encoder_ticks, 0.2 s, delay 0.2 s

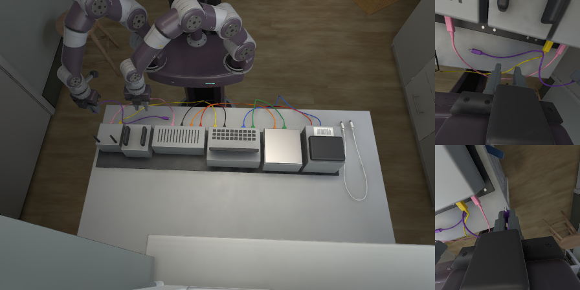R joints 43 9 20 115 0 36 -32, 296 -406 82, 0 0 -100, -18 -98 0, 10. L joints -60 24 19 85 1 46 61, 287 -207 98, 4 -9 -100, 2 -100 9, 28. Torso joints 621. Base. Camera 914 155 1139, -41 -4 -91, -4 100 -2
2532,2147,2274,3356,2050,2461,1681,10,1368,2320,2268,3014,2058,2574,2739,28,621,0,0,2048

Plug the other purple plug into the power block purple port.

2532,2147,2274,3357,2050,2461,1681,6,1374,2290,2277,3051,2051,2585,2933,29,621,0,0,2048
